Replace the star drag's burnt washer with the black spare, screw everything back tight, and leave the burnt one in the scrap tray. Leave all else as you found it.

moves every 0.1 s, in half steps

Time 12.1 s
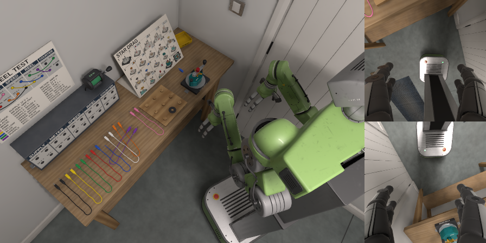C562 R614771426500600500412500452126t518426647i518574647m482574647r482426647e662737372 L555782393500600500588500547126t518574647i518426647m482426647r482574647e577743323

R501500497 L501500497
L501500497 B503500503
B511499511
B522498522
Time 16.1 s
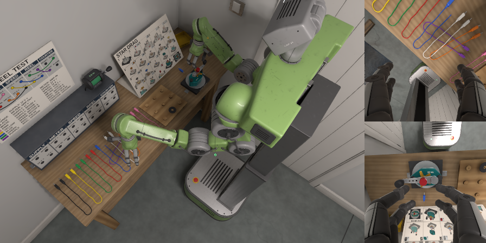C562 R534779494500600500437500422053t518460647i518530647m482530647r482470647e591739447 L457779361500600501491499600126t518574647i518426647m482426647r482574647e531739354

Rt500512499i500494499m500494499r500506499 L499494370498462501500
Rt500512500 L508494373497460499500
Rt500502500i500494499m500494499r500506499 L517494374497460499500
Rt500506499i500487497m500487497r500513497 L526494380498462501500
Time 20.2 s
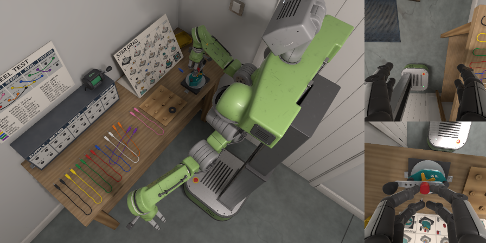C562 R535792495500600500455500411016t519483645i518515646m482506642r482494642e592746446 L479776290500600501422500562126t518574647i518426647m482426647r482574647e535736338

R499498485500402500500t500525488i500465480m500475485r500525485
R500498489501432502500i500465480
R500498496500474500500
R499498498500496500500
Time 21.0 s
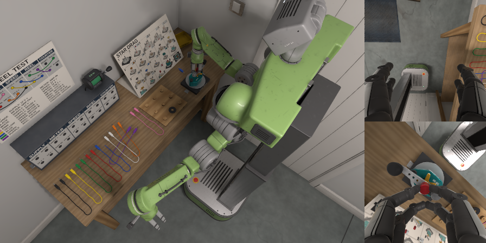C562 R534792493500600500506500400015t519484645i518515645m482505642r482495642e593744444 L479776290500600501422500562126t518574647i518426647m482426647r482574647e535736338

R507498485500392500500t499518492i500473487m500483491r500517491
R511498483500388500500t499517493i500474488m500484492r500516492
R514498486500388500500i500475488m500485492r500515492
R515498488500388500500t500517493i500476489
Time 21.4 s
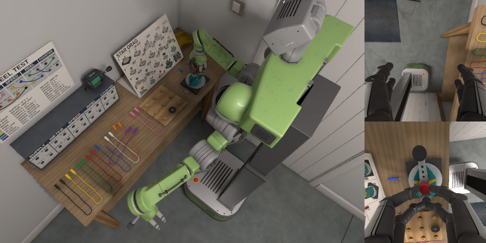C562 R536792490500600500580500440015t518483646i518515646m482505643r482495643e596741442 L479776290500600501422500562126t518574647i518426647m482426647r482574647e535736338

R518498491500388500500
R519498493500388500500m500486493r500514493e512492491
R518498497500386500500e511500494
R520498501500386500500t500516493i500477489e509502497
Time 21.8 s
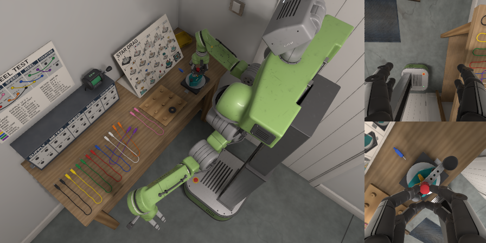C562 R539792489500600500598500518015t519484646i518515646m482505643r482495643e599739440 L479776290500600501422500562126t518574647i518426647m482426647r482574647e535736338

R518498504500388500500e506502498
R517498506500396500500t500512495i500482492m500490495r500511495e504502499
R512498504500428500500t500504499i500494498m500496499r500504499e502500499
R507498502500466500500t500499500i500501500m500501500r500499500
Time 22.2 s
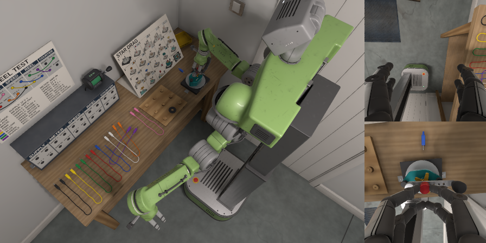C562 R542792490499600500563500577016t519483646i518516646m482506643r482494643e600739440 L479776290500600501422500562126t518574647i518426647m482426647r482574647e535736338

R506500498500494500500t500499500i500501500m500501500
R503500497500514500500t500498500i500501500m500502500r500498500
R495500493500556500500t500498500i500501500m500502500r500498500
R490500491500598500500t500496500i500503500m500503500r500497500
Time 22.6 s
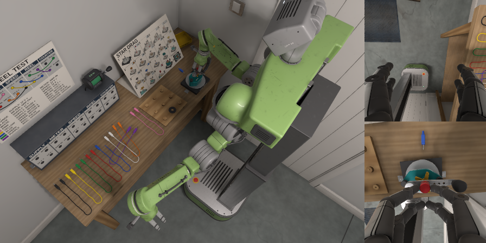C562 R542792489499600500573500568021t519481646i518518647m482508643r482492643e599740440 L479776290500600501422500562126t518574647i518426647m482426647r482574647e535736338

R486500492500618500500t500498500
R483498495500622500500m500506501r500494501
R483498500500622500500t499500500m500509502r500491502
R484500504500622500500i500501500m500509502r500491502
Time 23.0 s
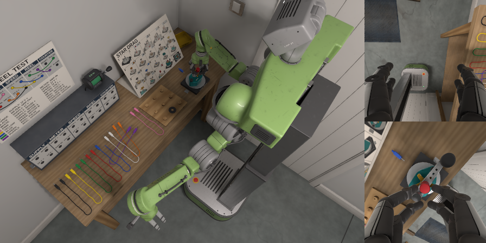C562 R538792488500600501599500488026t519479646i518521647m482513644r482487644e597744441 L479776290500600501422500562126t518574647i518426647m482426647r482574647e535736338

R486500507498622501500m500507502r500492502
R486498509499622503500m500505501
R490498514500622500500m500503501r500497501
R495500515500620500500
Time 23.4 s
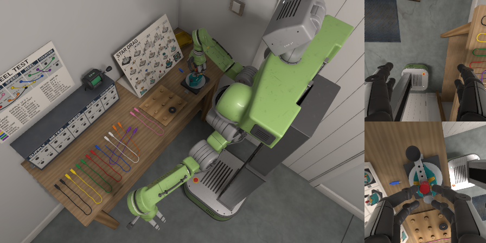C562 R535792490500600500553500415027t518479646i518521647m482521646r482479646e593748444 L479776290500600501422500562126t518574647i518426647m482426647r482574647e535736338

R498500518500620500500
R503498518500622500500t500502500i500497500m500498500r500502500
R504498518500622500500t500504500i500495500m500496500r500504500
R508498516501614502500i500495500m500496500
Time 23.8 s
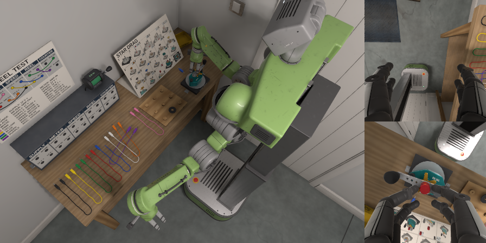C562 R534792494500600500468500405023t518480646i518520647m482520646r482480646e591752447 L479776290500600501422500562126t518574647i518426647m482426647r482574647e535736338

R508500510501578502500t500504500i500495500m500496500r500504500
R506500504500536500500t500499500i500495500m500496500r500504500
R503498501500506500500t500499500i500500499m500496500r500504500
R501498497500484500500t500504499i500494498m500496499r500504499
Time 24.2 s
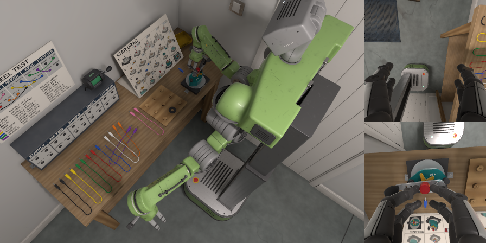C562 R535792496500600500436500423019t518481647i518517647m482516646r482484646e590753447 L479776290500600501422500562126t518574647i518426647m482426647r482574647e535736338

R499500492500442500500t500511497i500484494m500488495r500512495
R497500486500402500500t500517493i500476489m500480490r500520490
R498500484500382500500t500517492i500475488m500481490r500519490
R502498482500378500500t500518492i500474488m500486493r500514493
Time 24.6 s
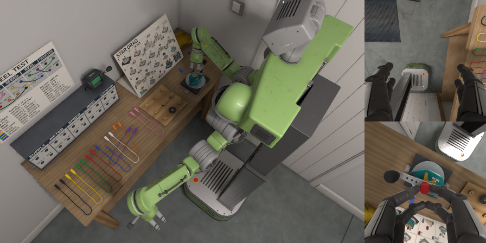C562 R534792494500600500481500402016t518483646i518515646m482506642r482494642e591751446 L479776290500600501422500562126t518574647i518426647m482426647r482574647e535736338

R506498481500378500500t500517493m500487494r500513494
R508498482500380500500
R513498484500380500500
R516498486500378500500
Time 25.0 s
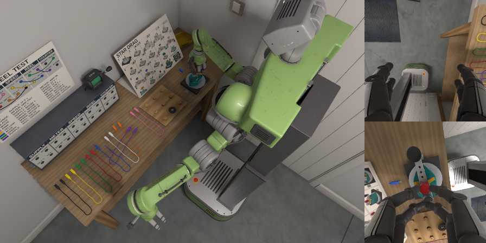C562 R536792490500600500572500430015t518483646i518515646m482505642r482494642e594748443 L479776290500600501422500562126t518574647i518426647m482426647r482574647e535736338

R517498489500378500500
R519498493500378500500
R520498497500378500500
R520498501500378500500
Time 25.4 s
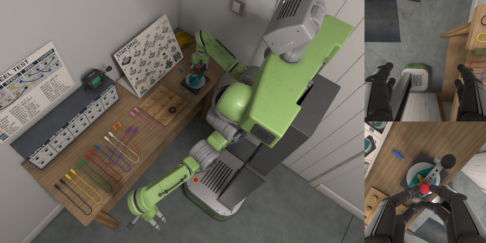C562 R539792489500600500599500512015t519483646i518515646m482505642r482494642e598744440 L479776290500600501422500562126t518574647i518426647m482426647r482574647e535736338

R519500506500380500500
R517498506500386500500t500514495i500480492m500490495r500510495
R512498504500422500500t500505499i500493498m500496499r500503499
R507500502500462500500t500499500i500500499m500501500r500499500
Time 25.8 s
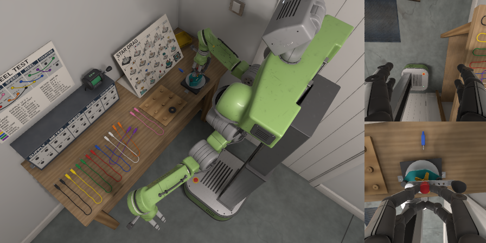C562 R542792490500600500563500577016t519484647i518516647m482506643r482494643e599740440 L479776290500600501422500562126t518574647i518426647m482426647r482574647e535736338

R506500498500488500500t500498500i500501500m500501500r500499500
Rt500498500i500501500m500502500r500499500
R502500499500500500500t500497500i500501500m500502500r500498500
Rt500496500i500504500m500507501r500493501
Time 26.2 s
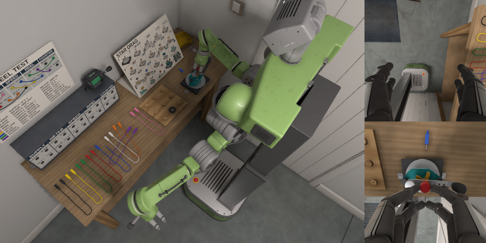C562 R542792490500600500559500581021t519481647i518519647m482508643r482492643e600740440 L479776290500600501422500562126t518574647i518426647m482426647r482574647e535736338

Rt500497500i500504499m500510502r500490502
R503498501m500511503r500489503
hold
R502498499500506500500m500505502r500495502
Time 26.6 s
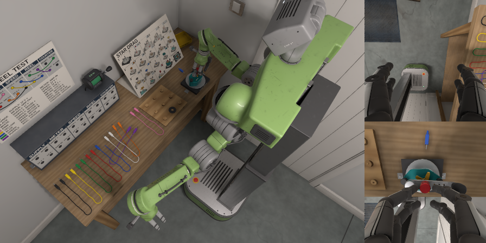C562 R542792490500600500559500581028t519478647i518522646m482519646r482481646e600740440 L479776290500600501422500562126t518574647i518426647m482426647r482574647e535736338

R501500497500516500500m500503501r500497501
R496500495500552500500
R491498493500594500500
R486498492500616500500m500501500
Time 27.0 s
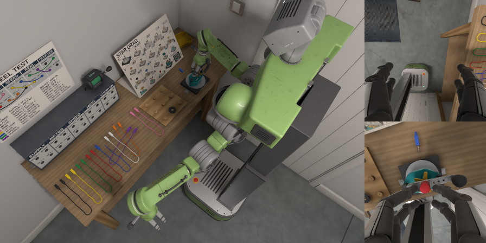C562 R541792489500600500578500562028t519478647i518522646m482521647r482479647e599742440 L479776290500600501422500562126t518574647i518426647m482426647r482574647e535736338

R485500493501622502500
R484500497501622502500
R484500504500622500500
R486498507498622501500i500499500
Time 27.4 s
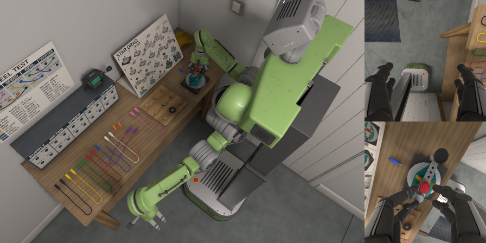C562 R537792489500600501595500468028t519478647i518523646m482522647r482479647e596746442 L479776290500600501422500562126t518574647i518426647m482426647r482574647e535736338

R486498509498620501500
R490500512500620500500
R493500515500622500500
R498498518501622502500e490508512
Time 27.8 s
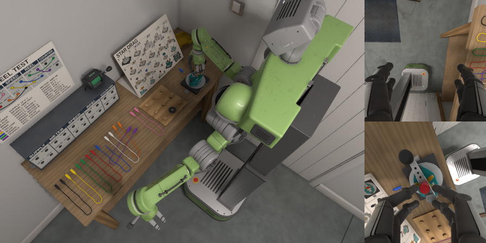C562 R534792491500600500536500407027t519478647i518522646m482522647r482479647e592750445 L479776290500600501422500562126t518574647i518426647m482426647r482574647e535736338

R501498519501622502500t500503500i500499500m500497500r500502500e490508512 Le500498500
R504500518500622500500t500505500i500496500m500495500r500505500
R508500516500616500500t500505500m500495500
R507498512500582500500t500505500i500496500m500495500r500505500
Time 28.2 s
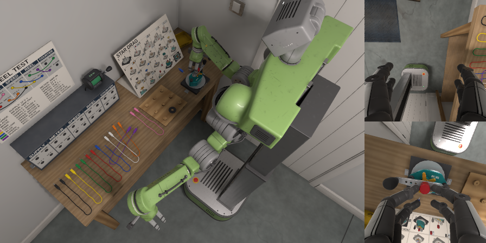C562 R534792495500600500460500408022t519481647i518520646m482519647r482481647e591752447 L479776290500600501422500562126t518574647i518426647m482426647r482574647e535736338

R506498504500540500500t499500500i500496500m500495500r500505500
R504498500500508500500t500499500i500496500
R501498497500488500500t500507497i500492497m500493497r500507497
R499500492500448500500t500514495i500484493m500485493r500515493
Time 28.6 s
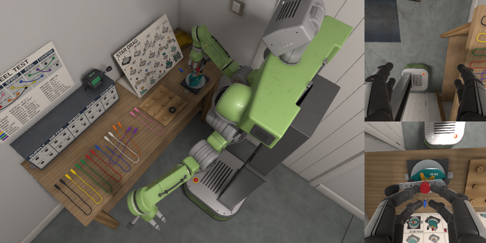C562 R535792496500600500439500420019t519482647i518517647m482513646r482487646e590753447 L479776290500600501422500562126t518574647i518426647m482426647r482574647e535736338

R497500486500406500500t500519492i500476489m500478489r500521489
R497498482500382500500m500483491
R501498480500378500500t500518492i500476489
R506498481500378500500m500486493
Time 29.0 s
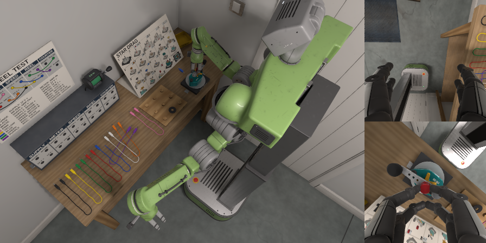C562 R534792492500600501512501401015t519484646i518516646m482505643r482494643e592750445 L479776290500600501422500562126t518574647i518426647m482426647r482574647e535736338

R510498481500378500500
R513498484500378500500
R516498486500380500500
R519498489500380500500
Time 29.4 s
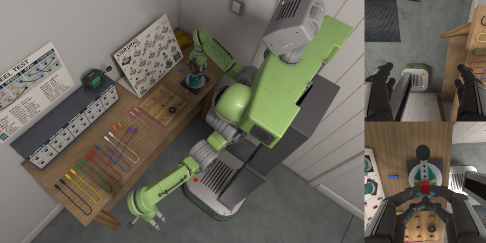C562 R536792490500600501578501437015t519484646i518516646m482505643r482494643e595746442 L479776290500600501422500562126t518574647i518426647m482426647r482574647e535736338

R521498492500378500500
R523498498499378498500
R522498501499378498500
R521498505500380500500
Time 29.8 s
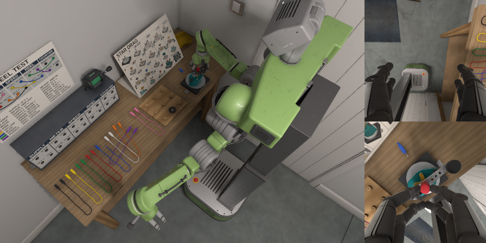C562 R540792489500600500595500532015t519484646i518516646m482505643r482494643e598742440 L479776290500600501422500562126t518574647i518426647m482426647r482574647e535736338

R518498508500384500500t500515494i500481492m500489495r500512495
R514498508500418500500t500506498i500492497m500496498r500505498
R508498504500460500500t500499500i500501500m500501500r500499500
R504500500500492500500t500499500
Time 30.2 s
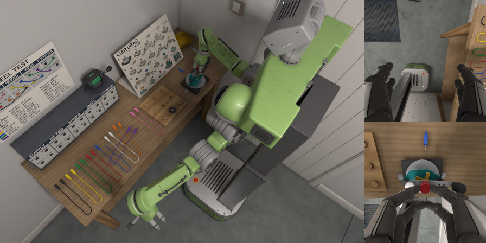C562 R542792490500600500562500579017t519484647i518517646m482506643r482494643e599739440 L479776290500600501422500562126t518574647i518426647m482426647r482574647e535736338

R503500497500512500500t500498500i500501500m500501500r500498500
R498500494500552500500t500498500i500501500m500502500r500498500
R491500493500594500500t500495500i500504500m500506501r500494501
R486498492500618500500i500505500m500510502r500490502
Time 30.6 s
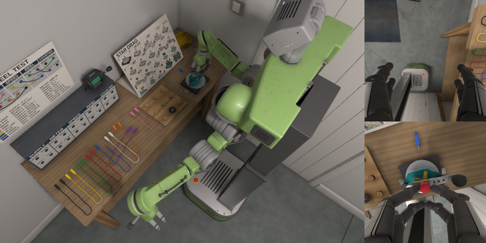C562 R541792489500600500584500554023t519480647i518519646m482509643r482491643e599741440 L479776290500600501422500562126t518574647i518426647m482426647r482574647e535736338

R483498495500622500500i500503500m500511503r500489503
R482500498500622500500m500509502
R484500502500622500500i500499500r500495501
R486498507500622500500t500501500m500503501r500497501
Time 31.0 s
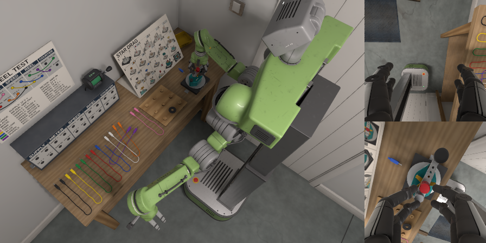C562 R537792488500600500598500479029t519477647i518523646m482519646r482481646e596746442 L479776290500600501422500562126t518574647i518426647m482426647r482574647e535736338

R487498511501622502500
R490498514501620502500m500501500
R493500515500620500500m500501500r500499500
R497500516500622500500
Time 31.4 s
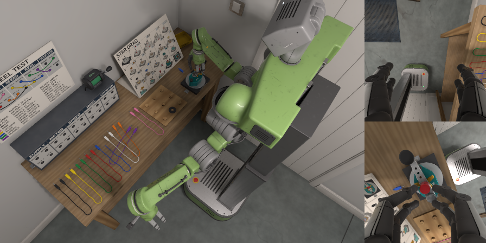C562 R534792491500600500536500407027t519478647i518522646m482521646r482479647e592750445 L479776290500600501422500562126t518574647i518426647m482426647r482574647e535736338

R501500519500622500500t500502500i500498500m500498500r500503500
R505498519500622500500t500505500i500495500m500495500r500505500
R508498516501616502500r500505500
R508498510501582502500t500505500i500495500m500495500r500505500e500504504
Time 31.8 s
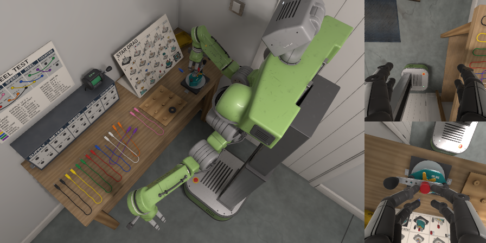C562 R535792495500600501451501413020t519482647i518518647m482518647r482482647e590753447 L479776290500600501422500562126t518574647i518426647m482426647r482574647e535736338

R506500504498540501500t500501500i500498500m500495500r500505500
R504500500498508501500t500506498i500493498m500493498r500507498
R501500497500488500500t500512495i500483493m500485494r500515493
R499498492502448499500t500518492i500475488m500479489r500522489
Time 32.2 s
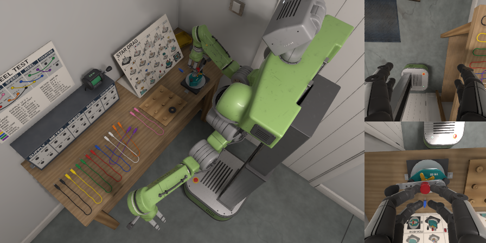C562 R535792496500600500439500420017t519484647i518517646m482510645r482490645e591753447 L479776290500600501422500562126t518574647i518426647m482426647r482574647e535736338

R497498486500406500500r500517491
R497498482500382500500t500519492i500475489m500486493r500514493
R501498480500378500500
R506498481500378500500
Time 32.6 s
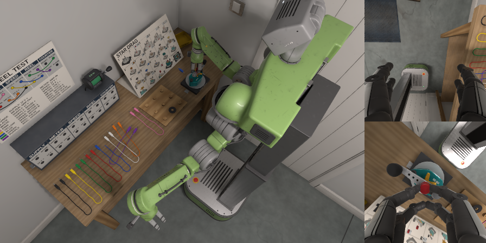C562 R534792492500600500512500401015t519484646i518516646m482506643r482495642e592750445 L479776290500600501422500562126t518574647i518426647m482426647r482574647e535736338

R510498481500378500500
R513498484500378500500
R516498486500378500500
R517498489500380500500
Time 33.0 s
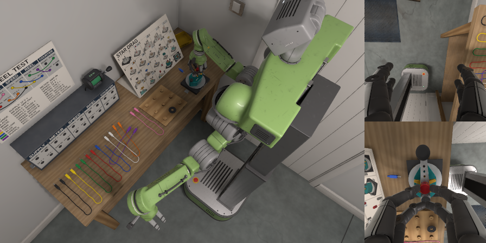C562 R536792489500600500585500447015t519484647i518516646m482506643r482495642e595746442 L479776290500600501422500562126t518574647i518426647m482426647r482574647e535736338

R521498492500380500500
R520498497500378500500
R522498501500378500500
R521498505500380500500
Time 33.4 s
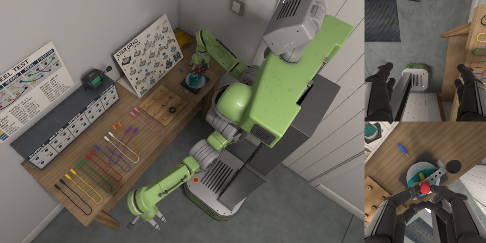C562 R540792489500600500595500532015t519484647i518516646m482506643r482495642e598742440 L479776290500600501422500562126t518574647i518426647m482426647r482574647e535736338

R518498508500384500500t499515494i500480491m500489495r500511495
R513498506500418500500t500506498i500492497m500496498r500504498
R508498504500460500500t500499500i500501500m500501500r500499500
R504498500502486499500t500499500m500501500r500499500
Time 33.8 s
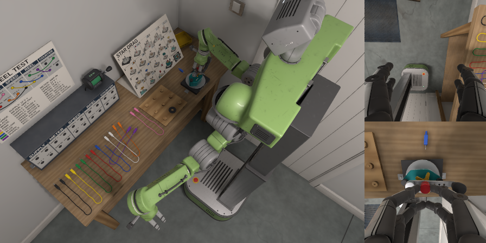C562 R542792490500600500560500580017t519484647i518517647m482507643r482494643e599739440 L479776290500600501422500562126t518574647i518426647m482426647r482574647e535736338

Rt500498500i500501500m500502500r500498500
R504500499500500500500t500498500i500501500m500502500r500498500
Rt500495500i500504500m500506501r500494501
Ri500505499m500510502r500490502
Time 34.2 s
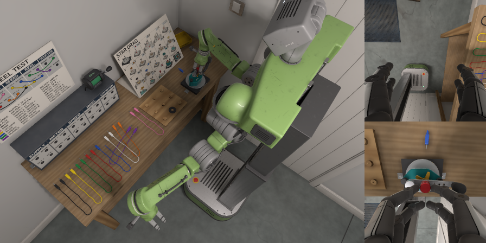C562 R542792490500600500559500581023t519480647i518520647m482510643r482491643e600739440 L479776290500600501422500562126t518574647i518426647m482426647r482574647e535736338

Rt499498500i500503500m500510503r500489503
Ri500501500m500508503r500491503
R502498499500504500500m500505502r500494502
R502498499500510500500
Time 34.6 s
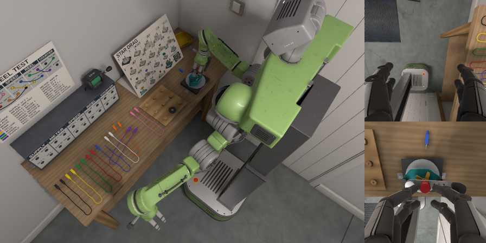C562 R542792490500600500560500580028t518478647i518523647m482520647r482480646e600739440 L479776290500600501422500562126t518574647i518426647m482426647r482574647e535736338

R497498497500540500500m500502500
R491500493501582502500r500499500
R486500492501612502500
R486500492500620500500
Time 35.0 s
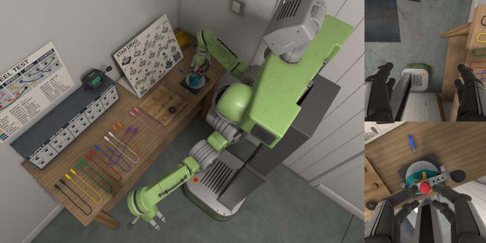C562 R540792489500600501592500540028t518478647i518522647m482522647r482479647e599742440 L479776290500600501422500562126t518574647i518426647m482426647r482574647e535736338

R484498497498622501500
R484498502500622500500
R485500506500622500500
R486500507501622502500
